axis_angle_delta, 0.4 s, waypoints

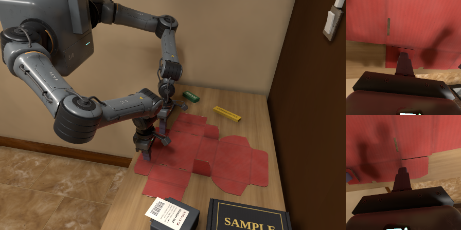R 395 -156 35, 1 11 -99, -9 -99 -11, 0. L 414 41 21, -2 -16 -99, -9 -98 16, 0. Base. Camera 614 -931 797, -13 81 -57, 98 19 4

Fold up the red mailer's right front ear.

right position: -0.5 -7.5 -1.3; rotation: -1.00 0.05 -0.01 5.6
left position: 0.0 0.0 -0.5; rotation: -0.77 -0.26 -0.58 0.1
base: 0.0 0.0 0.0
